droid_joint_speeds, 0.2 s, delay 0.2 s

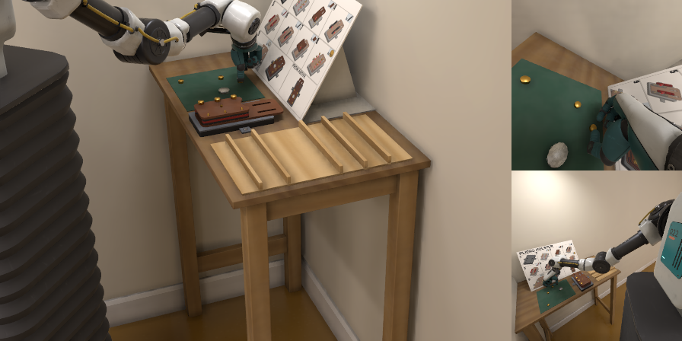R joints 43 8 48 25 -60 -34, 644 -264 5, 0 0 -100, 92 40 0, 8, tips 17 30 106, 18 64 108, 7 43 74, -10 40 66, -22 40 60. Torso joints 438. Base. Camera -1104 -1148 851, 78 38 -50, 42 -91 -4

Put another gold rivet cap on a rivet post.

[0.00, 0.00, -0.01, 0.00, 0.00, 0.00, 0.91, 0.000, 0.000, 0.000, 0.000, 0.000, 0.000, 0.000, 0.000, 0.000, 0.000, 0.000, 0.000, 0.000, 0.000, 0.000, 0.000, 0.000, 0.000, 0.00]
